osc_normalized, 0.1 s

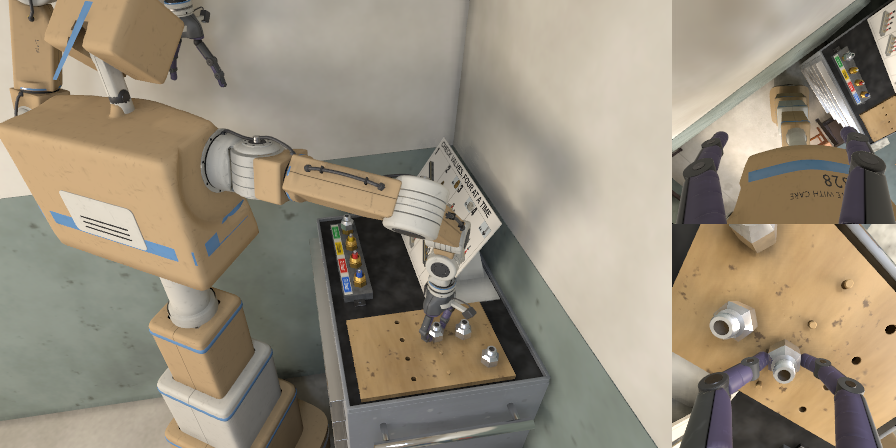R 162 -609 35, 0 0 -100, -93 38 0, 33, tips 0 -25 146, 0 25 147. L 296 60 535, 0 0 -100, 0 -100 0, 126, tips 0 75 146, 0 -74 147. Base. Camera -552 -729 941, 69 36 -63, 42 -91 -6

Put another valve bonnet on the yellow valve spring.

[0.000, 0.000, 0.000, 0.000, 0.000, 0.000, 0.76, 0.000, 0.063, -0.026, 0.000, -0.088, -0.049, 0.000, 0.000, 0.000, 0.000, 0.000, 0.000, -1.00, 0.000, 0.000, 0.000, 0.000, 0.000, 0.000, 0.000, 0.000, 0.000]
